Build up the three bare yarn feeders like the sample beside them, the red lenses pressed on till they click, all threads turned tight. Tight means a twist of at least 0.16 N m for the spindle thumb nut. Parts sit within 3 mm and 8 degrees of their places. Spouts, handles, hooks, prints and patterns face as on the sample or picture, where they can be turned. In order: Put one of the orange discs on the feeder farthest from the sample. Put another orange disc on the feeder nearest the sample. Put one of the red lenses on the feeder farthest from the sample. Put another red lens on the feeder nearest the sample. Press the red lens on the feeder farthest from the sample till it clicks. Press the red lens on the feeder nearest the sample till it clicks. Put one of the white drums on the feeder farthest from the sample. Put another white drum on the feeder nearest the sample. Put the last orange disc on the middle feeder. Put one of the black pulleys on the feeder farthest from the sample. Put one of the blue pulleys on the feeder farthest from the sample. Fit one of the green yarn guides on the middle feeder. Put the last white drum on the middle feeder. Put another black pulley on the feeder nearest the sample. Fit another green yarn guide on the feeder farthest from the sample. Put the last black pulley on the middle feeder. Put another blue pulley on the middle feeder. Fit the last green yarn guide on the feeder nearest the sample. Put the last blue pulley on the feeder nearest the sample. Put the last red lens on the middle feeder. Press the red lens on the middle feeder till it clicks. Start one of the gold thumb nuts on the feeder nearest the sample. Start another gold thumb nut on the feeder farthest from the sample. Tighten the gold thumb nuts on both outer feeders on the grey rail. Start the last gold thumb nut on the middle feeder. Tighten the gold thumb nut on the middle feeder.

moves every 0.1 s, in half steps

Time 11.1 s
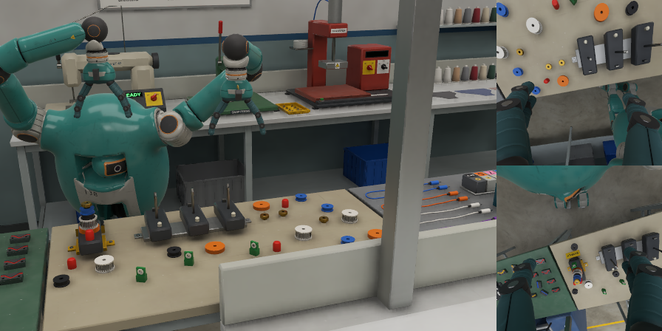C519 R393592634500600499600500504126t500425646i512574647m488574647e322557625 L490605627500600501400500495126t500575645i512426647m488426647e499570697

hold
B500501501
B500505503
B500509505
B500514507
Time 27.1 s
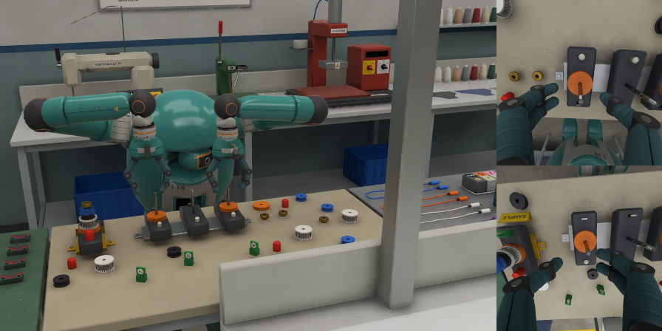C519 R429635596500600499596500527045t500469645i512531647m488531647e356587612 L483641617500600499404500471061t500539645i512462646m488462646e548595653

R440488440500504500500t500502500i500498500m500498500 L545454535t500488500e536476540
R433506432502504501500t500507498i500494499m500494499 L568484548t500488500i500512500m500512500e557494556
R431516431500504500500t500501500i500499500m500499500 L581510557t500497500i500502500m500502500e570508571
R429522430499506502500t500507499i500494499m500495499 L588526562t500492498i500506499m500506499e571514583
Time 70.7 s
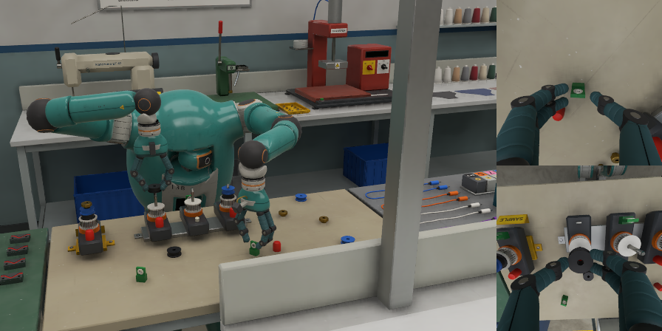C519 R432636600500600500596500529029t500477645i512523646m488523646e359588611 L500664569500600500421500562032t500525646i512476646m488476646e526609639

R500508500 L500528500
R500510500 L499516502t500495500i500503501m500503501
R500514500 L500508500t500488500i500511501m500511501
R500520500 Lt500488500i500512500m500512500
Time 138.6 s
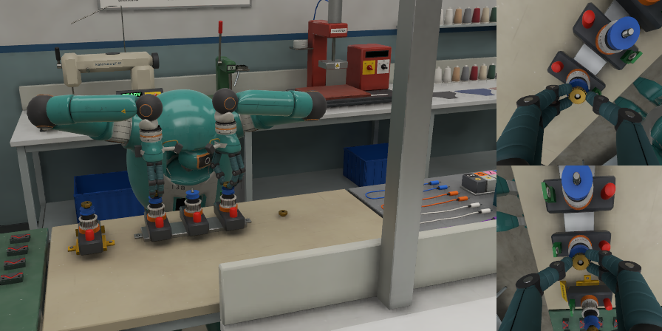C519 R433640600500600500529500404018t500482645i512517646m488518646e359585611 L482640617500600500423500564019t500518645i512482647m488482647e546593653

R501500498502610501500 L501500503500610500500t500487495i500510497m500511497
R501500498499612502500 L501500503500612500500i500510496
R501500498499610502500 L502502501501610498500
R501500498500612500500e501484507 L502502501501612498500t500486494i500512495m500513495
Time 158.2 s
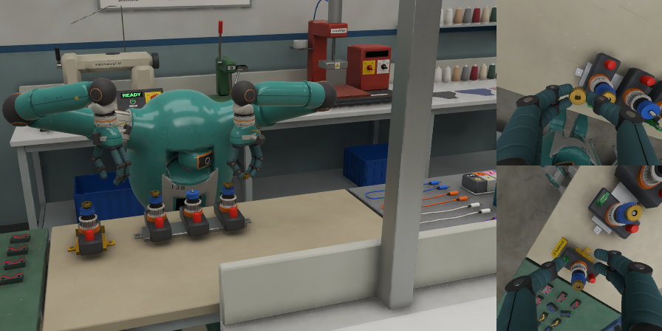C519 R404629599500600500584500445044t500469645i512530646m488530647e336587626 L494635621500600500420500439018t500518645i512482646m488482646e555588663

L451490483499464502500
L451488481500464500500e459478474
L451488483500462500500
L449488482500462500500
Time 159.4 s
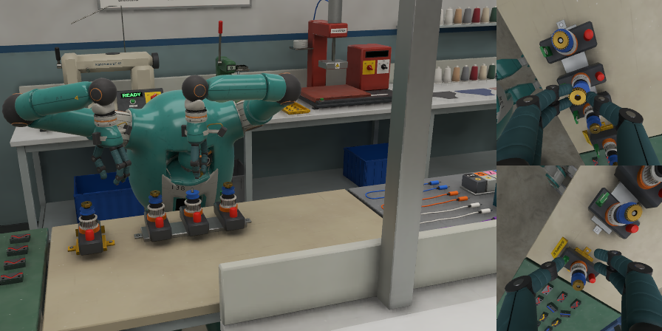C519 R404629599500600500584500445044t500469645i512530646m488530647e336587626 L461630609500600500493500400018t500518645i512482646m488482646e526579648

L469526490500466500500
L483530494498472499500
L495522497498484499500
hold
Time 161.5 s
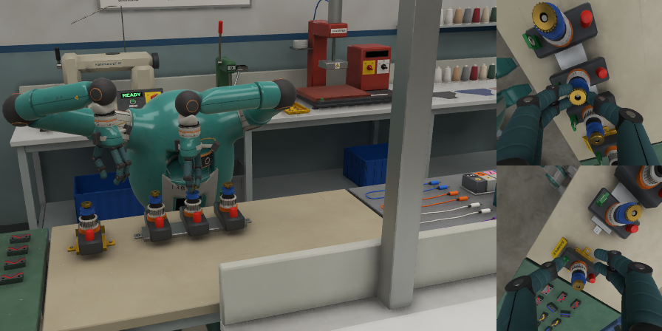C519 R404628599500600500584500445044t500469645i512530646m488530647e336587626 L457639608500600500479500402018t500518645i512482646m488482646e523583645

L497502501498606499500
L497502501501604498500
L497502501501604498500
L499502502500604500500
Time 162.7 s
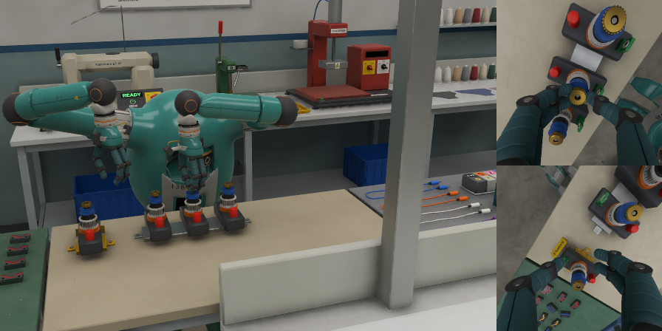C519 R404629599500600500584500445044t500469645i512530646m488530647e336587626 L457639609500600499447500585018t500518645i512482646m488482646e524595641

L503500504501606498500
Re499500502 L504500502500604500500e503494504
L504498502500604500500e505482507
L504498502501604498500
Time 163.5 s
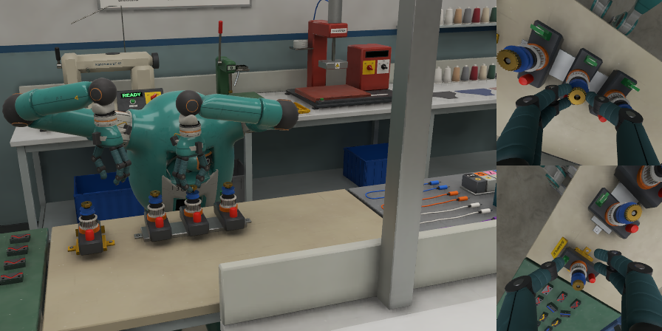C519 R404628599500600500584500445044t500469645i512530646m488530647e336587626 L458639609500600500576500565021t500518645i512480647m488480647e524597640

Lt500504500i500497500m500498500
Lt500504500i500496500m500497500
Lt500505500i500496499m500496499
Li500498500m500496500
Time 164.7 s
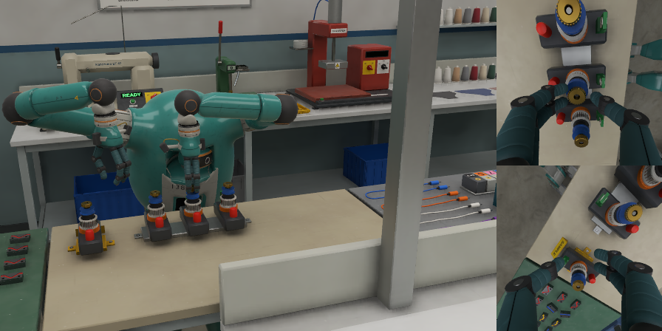C519 R404629599500600500584500445044t500469645i512530646m488530647e336587626 L457639609500600500484500599033t500525645i512476646m488475646e524592642

R500498500 L498500499499390502500
L498500499500390500500
L499500497500390500500
L499498497499390502500e498476508
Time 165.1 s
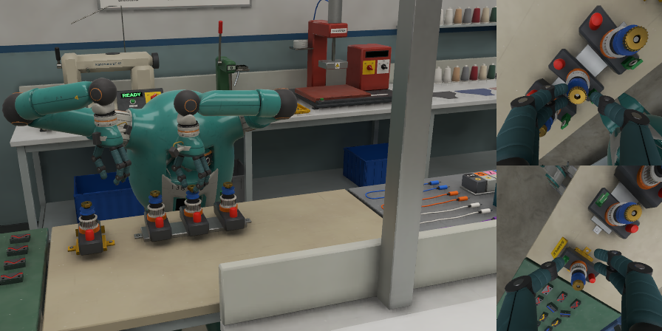C519 R404628599500600500584500445044t500469645i512530646m488530647e336587626 L457639609500600500411500545033t500525645i512476646m488475646e523588643

L499498497499390502500
L499500497500390500500
L499502497502390501500
L502500496499392502500
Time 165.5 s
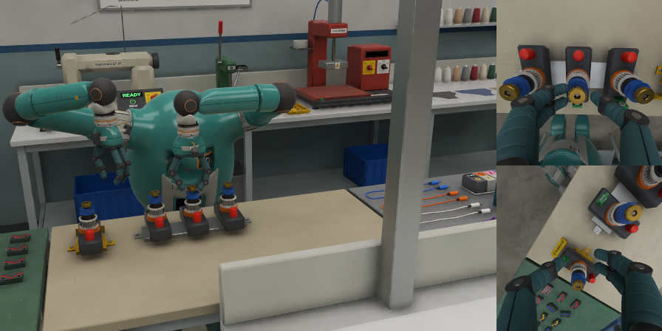C519 R404628599500600500584500445044t500469645i512530646m488530647e336587626 L457639608500600500407500464033t500525645i512476646m488475646e522584644

L504498497499392502500e497474510
L503498499500390500500
L500500500500390500500
L500502500502388501500
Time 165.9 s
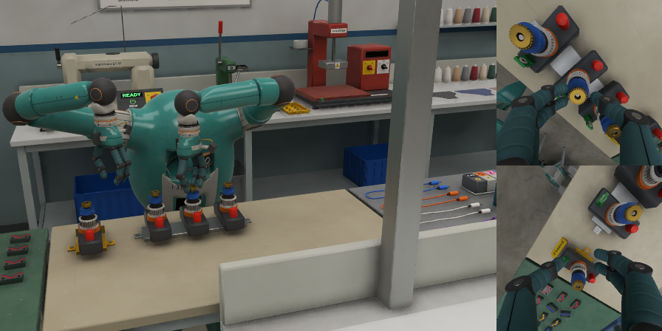C519 R404628599500600500584500445044t500469645i512530646m488530647e336586626 L457639608500600500464500407033t500525645i512476646m488475646e522579646

L503500499501390503500
L504498500499390502500e496472513
L502498501500390500500
L502498501500390500500
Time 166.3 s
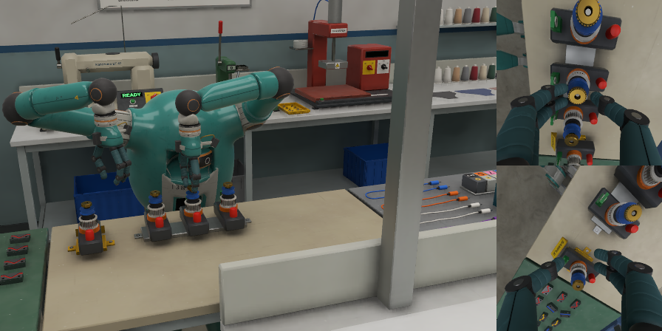C519 R404628599500600500584500445044t500469645i512530646m488530647e336586626 L458639608500600500545500411033t500525645i512476646m488475646e520574649

L501500503500390500500
L501500503499390502500e488470516
L501500503499394502500t500497500i500504500m500504500
L501500503499414502500t500490500i500510500m500511500
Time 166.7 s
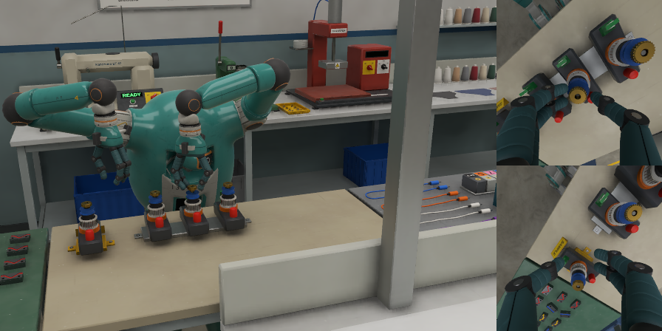C519 R404629599500600500584500445044t500469645i512530646m488530647e336587626 L458639609500600500596500472032t500525645i512476646m488476647e518568652

L499500502502438501500t500497499i500503499m500503499
L500500500502466501500t500499500i500502500m500502500
Lt500499500i500501500m500502500
L500500500500498500500t500492498i500506499m500507499
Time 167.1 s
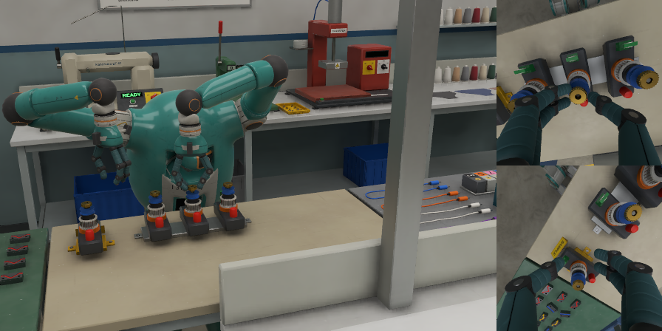C519 R404628599500600500584500445044t500469645i512530646m488530647e336587626 L458639609500600500600500501024t500521645i512480646m488480647e517566653

Lt500486496i500511497m500512497
Lt500484494i500513496m500513495
L500500500500508500500
L501500498500546500500t500485494m500513496
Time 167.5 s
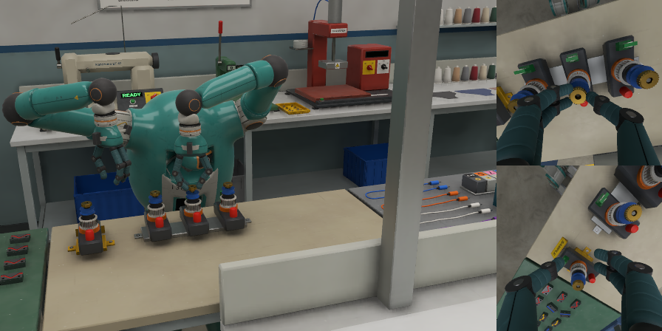C519 R404628599500600500584500445044t500469645i512530646m488530647e336587626 L458639609500600500600500499019t500519645i512483646m488483646e517566653

L501500498498586499500m500512496
L499500497498604499500
L499500497501608498500
L499500497501608498500
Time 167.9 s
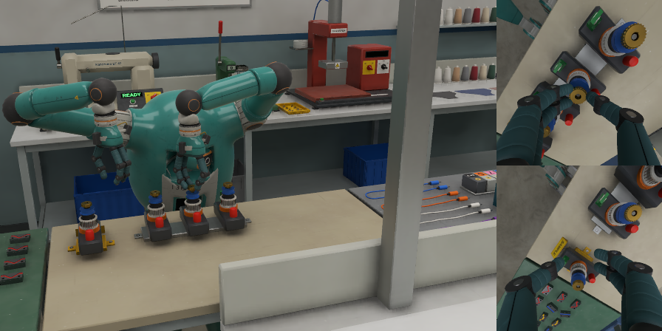C519 R404628599500600500584500445044t500469645i512530646m488530647e336587626 L458639608500600500575500434019t500519645i512483646m488483646e520572650

L499500497500608500500e507520490
L499500497498608499500
L498500499498608499500
L498500499501608498500
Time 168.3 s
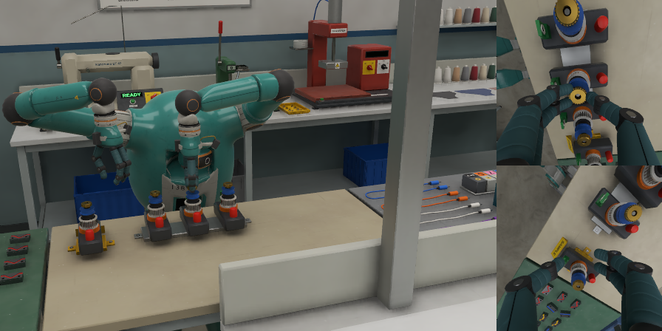C519 R404628599500600500584500445044t500469645i512530646m488530647e336587626 L458639608500600500503500400019t500518645i512483646m488483646e521577647

L498502499501608498500
L497502501498608499500
L497500501500608500500
L497502501500608500500e500518491
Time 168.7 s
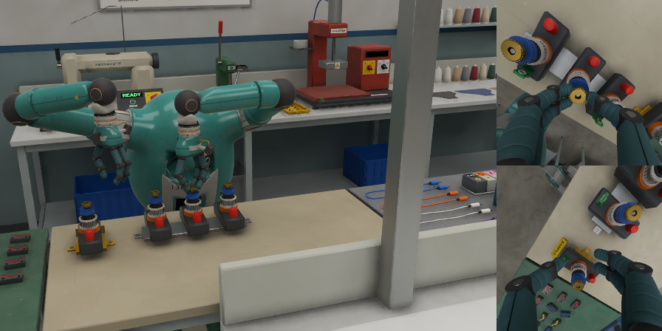C519 R404628599500600500584500445044t500469645i512530646m488530647e336587626 L457639608500600500429500429019t500518645i512483646m488483646e522582645

L497502501500608500500
L499502502500610500500
L498502504500608500500
L498502504498608499500
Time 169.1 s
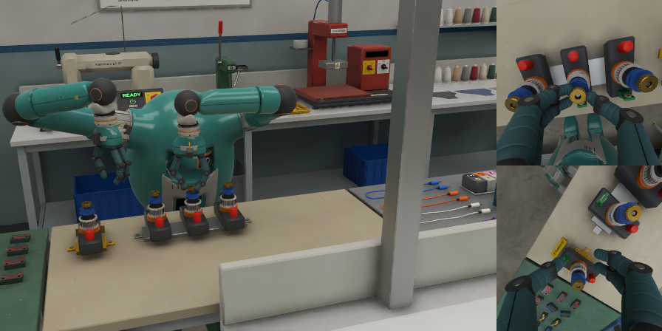C519 R404628599500600500584500445044t500469645i512530646m488530647e336587626 L457639609500600500400500504019t500518645i512483646m488483646e523587643

L499502502500608500500e502512496
L501502503501606498500
L501502503500608500500
L501502503500608500500
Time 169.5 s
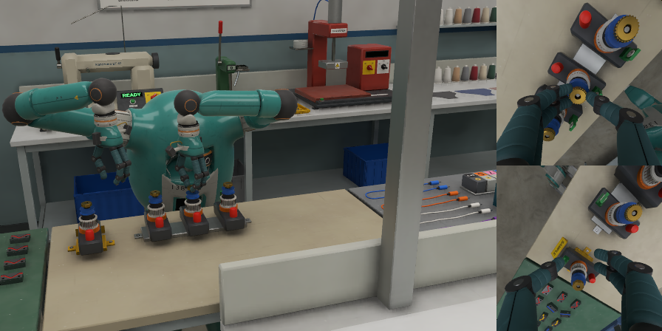C519 R404629599500600500584500445044t500469645i512530646m488530647e336587626 L457639609500600500434500575019t500518645i512483646m488483646e524590642

L501502503500608500500
L501502503501608498500
L503502504501608498500
L504502502500610500500
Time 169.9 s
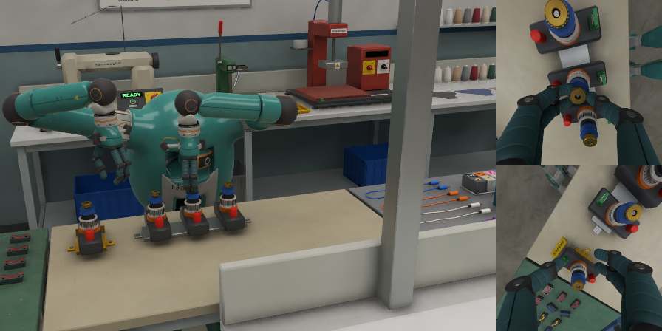C519 R404629599500600500584500445044t500469645i512530646m488530647e336587626 L457639609500600500509500600019t500518645i512483646m488482646e524594641

L504502502500606500500t500489496i500509497m500509497e502512496
Re501502498 L502502501501584498500t500496499i500503499m500503499
L502502501501560498500t500501500i500499500m500499500
L502502501501534498500t500502500i500498500m500498500
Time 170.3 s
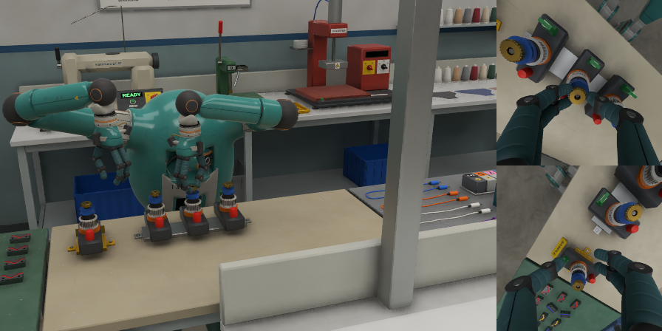C519 R404629599500600500584500445044t500469645i512530646m488530647e336587626 L458639609500600500567500574021t500518645i512481647m488481647e524597640

Lt500504500i500497500m500498500
Lt500505500i500497500m500497500
Li500495500m500496500
Lt500503501m500496500
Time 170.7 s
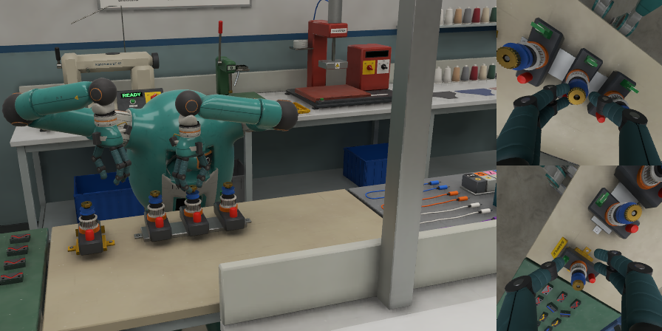C519 R404628599500600500584500445044t500469645i512530646m488530647e336587626 L458639609500600500571500571029t500523645i512478647m488477647e524597640

L500500500499492502500i500498500m500498500
L500500500499454502500
L497498501500412500500t500501500e498484504
L497498501500392500500
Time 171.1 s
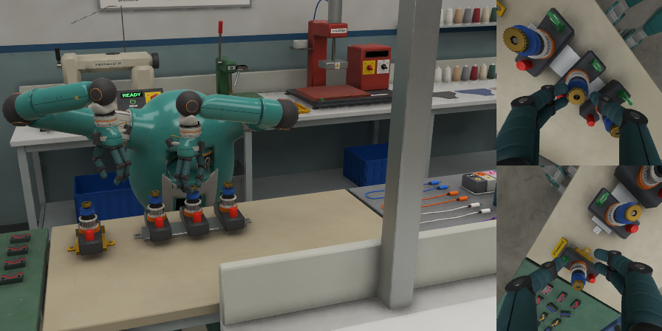C519 R404628599500600500584500445044t500469645i512530646m488530647e336587626 L458639609500600500542500591033t500525646i512475647m488475647e524595641

L497500501500390500500
L498502499501390503500e500484504
L496500498499390502500
L498498499500390500500
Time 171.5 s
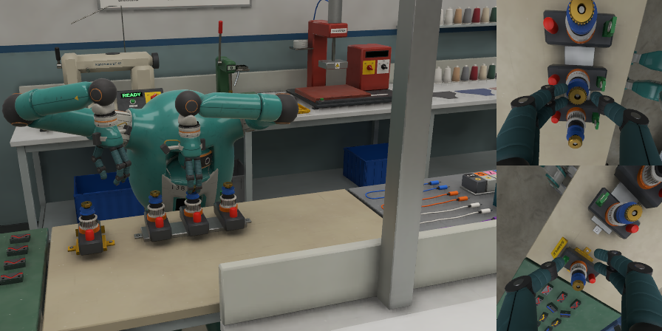C519 R404629599500600500584500445044t500469645i512530646m488530647e336587626 L457640609500600500462500592033t500526646i512475647m488475647e524592642

L498498499500390500500
L499500497499388502500e497480505
L499500497499390502500
L499498497500390500500
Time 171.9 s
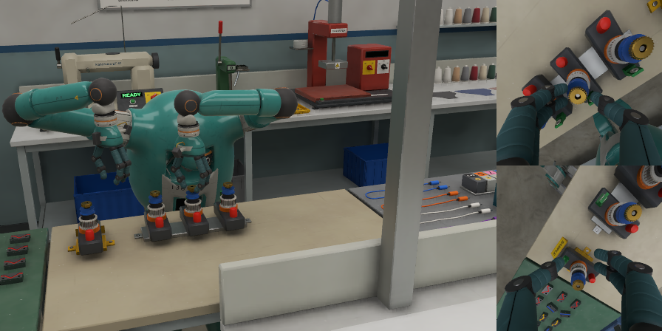C519 R404628599500600500584500445044t500469645i512530646m488530647e336587626 L457639609500600500410500543033t500526646i512475647m488475647e523588643

L499500497502390501500
L499500497499390502500e497478507
L501500498499390502500
L503498499500390500500
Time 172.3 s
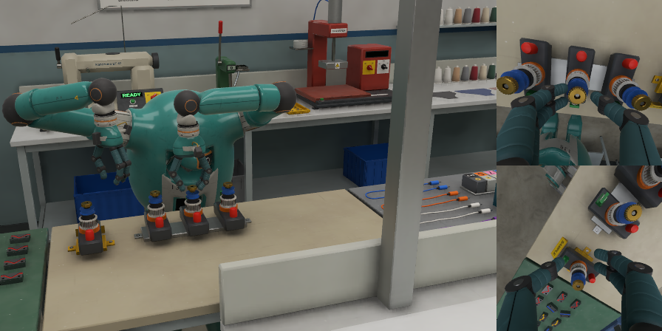C519 R404628599500600500584500445044t500469645i512530646m488530647e336587626 L457639608500600500412500453033t500526646i512475647m488475647e523584644

L503500499502388501500e496476509
L501500498500392500500
L501500498499390502500
L503500499499390502500
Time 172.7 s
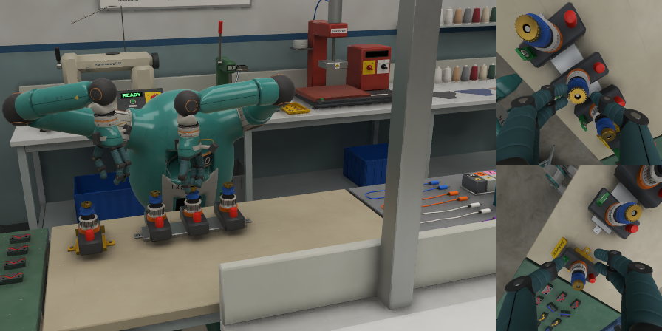C519 R404628599500600500584500445044t500469645i512530646m488530647e336587626 L457639608500600500476500403033t500526646i512475647m488475647e522579646

L504500500502390501500
L502500501500390500500e491472514
L502500501500390500500
L501498503499390502500
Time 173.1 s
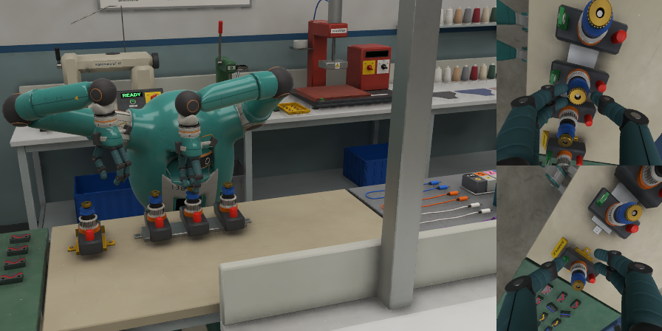C519 R404629599500600500584500445044t500469645i512530646m488530647e336587626 L458639608500600500555500417033t500526646i512475647m488475647e520574649

L502498501499388502500
L501500503501390503500e486468515
L499500502501396503500t500495500i500505500m500505500
L499498502500414500500i500511500m500506500
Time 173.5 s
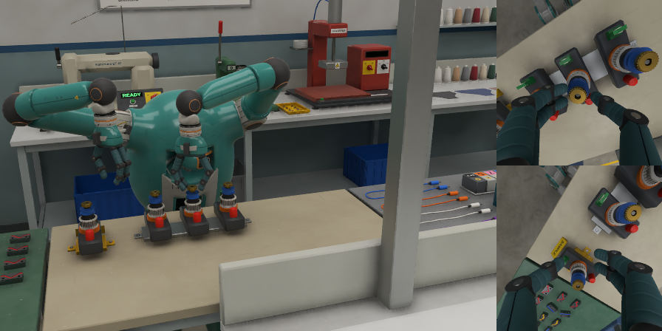C519 R404628599500600500584500445044t500469645i512530646m488530647e336587626 L458639609500600500599500485032t500525646i512476647m488476647e518567652

L499500502500438500500t500495500i500505500
L499500502500466500500t500495500i500506500m500506500
Lt500495500i500500499m500506500
Lt500497499i500503499m500503499
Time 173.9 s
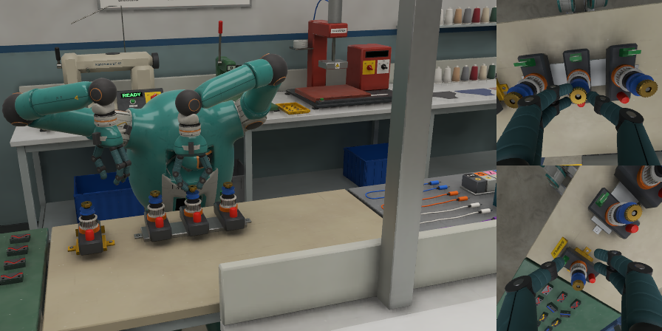C519 R404628599500600500584500445044t500469645i512530646m488530647e336587626 L458639609500600500599500514021t500520646i512482647m488481647e516565653

L501500498500500500500t500492496i500507497m500507497
L501500498500508500500t500486494i500512496m500511495
L501500498500546500500t500489496i500510497m500509497
L501500498500588500500t500489496m500509497
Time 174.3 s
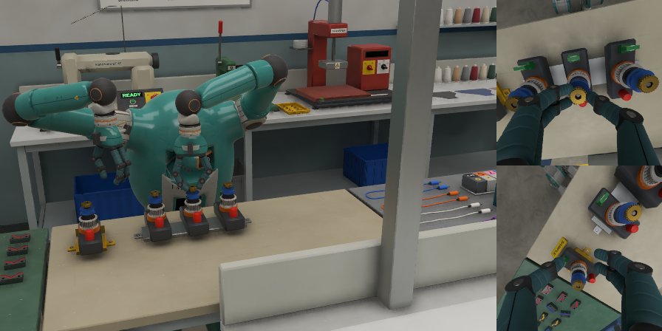C519 R404628599500600500584500445044t500469645i512530646m488530647e336587626 L458639609500600500600500499019t500519645i512483646m488483646e517566652

L501500498501606498500
L499500497501610498500t500488496i500510497
L499500497500610500500
L499500497500610500500m500510497
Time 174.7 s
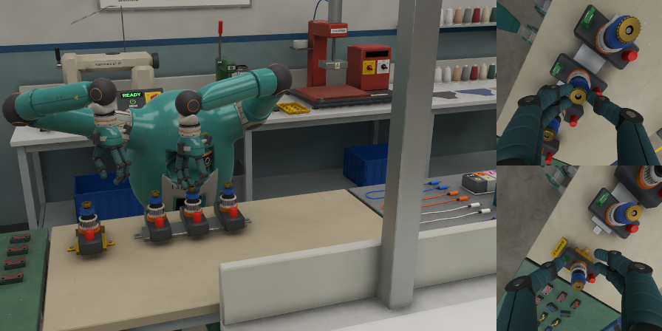C519 R404628599500600500584500445044t500469645i512530646m488530647e336587626 L458639608500600501568500426019t500518645i512483646m488483646e520573649

L499500497498610499500t500487495i500511496m500510496
L498502499498610499500i500512496m500511496e504518491
L498502499500610500500t500486494
L496500498501610498500t500485494i500513496m500512496
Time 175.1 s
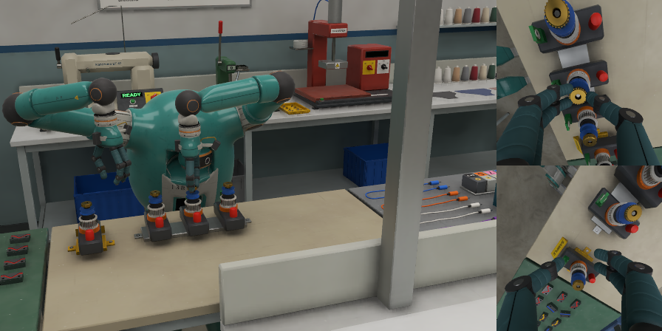C519 R404628599500600500584500445044t500469645i512530646m488530647e336587626 L458639608500600500492500400018t500518645i512483646m488483646e522578647

L496502498499610497500
L497502501498610499500i500513495
L497502501500610500500
L497502501500610500500
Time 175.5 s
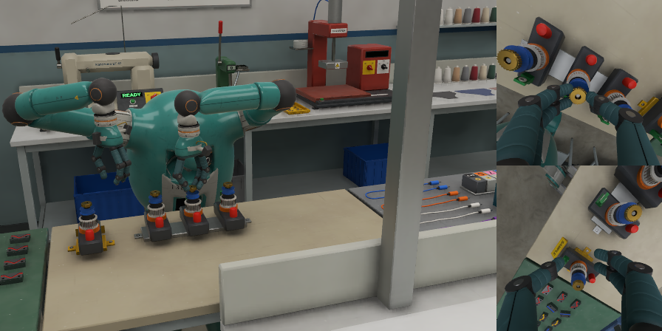C519 R404628599500600500584500445044t500469645i512530646m488530647e336587626 L457639608500600500421500439018t500518645i512483647m488482646e522583644

L496502503500612500500e503516495
L498502504500610500500
L498502504500612500500
L498502504501610498500
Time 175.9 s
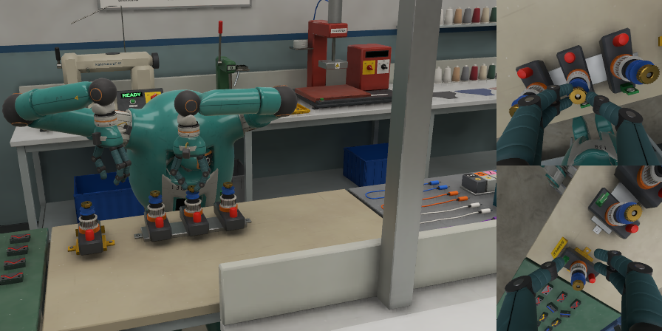C519 R404629599500600500584500445044t500469645i512530646m488530647e336587626 L457639609500600500402500518018t500518645i512483646m488482646e523587643

L500502504501610498500
L500502504500610500500
L503502504500610500500e505512498
L503502504500612500500
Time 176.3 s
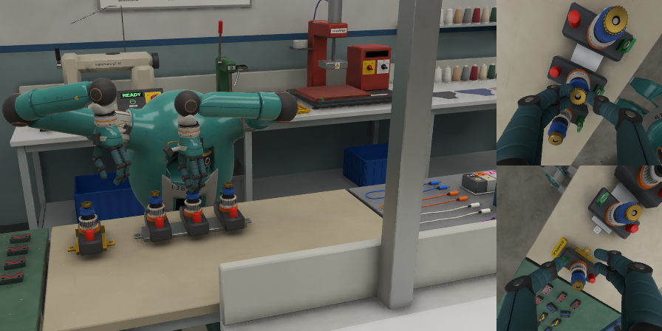C519 R404629599500600500584500445044t500469645i512530646m488530647e336587626 L457639609500600500447500585018t500518645i512483646m488482646e524591642

L503502504501612498500
L503502504501610498500
L504502502501610498500
L504502502501608498500t500489496i500510497m500509497
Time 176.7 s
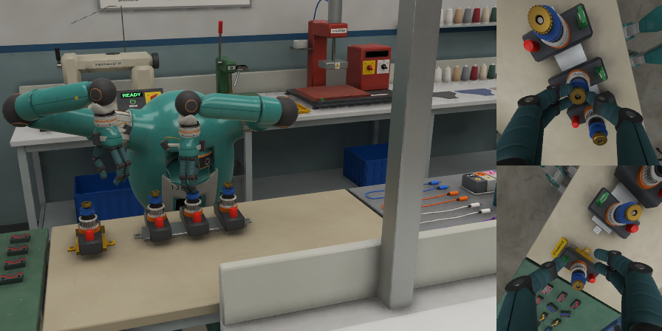C519 R404628599500600500584500445044t500469645i512530646m488530647e336587626 L457639609500600500528500596018t500518645i512483646m488482646e524595641

L504502502500588500500t500496499i500504499m500503499
L504502502500562500500t500501500i500499500m500499500
L502502501501534498500t500502500i500498500m500498500
Lt500504500i500497500m500497500
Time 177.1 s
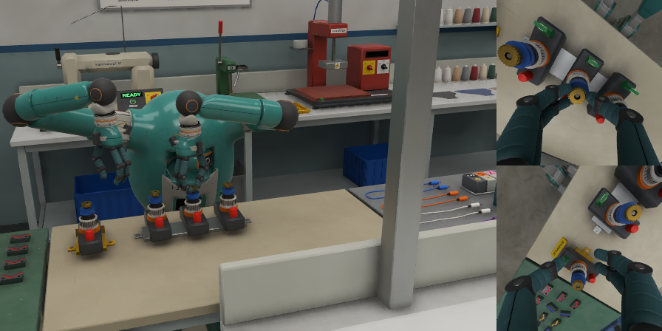C519 R404628599500600500584500445044t500469645i512530646m488530647e336587626 L458639609500600500570500572022t500519645i512480647m488480647e524597640

Lt500505500i500497500m500497500
Lt500505500i500495500m500495500
Lt500504500m500497500
L500500500500492500500i500498500
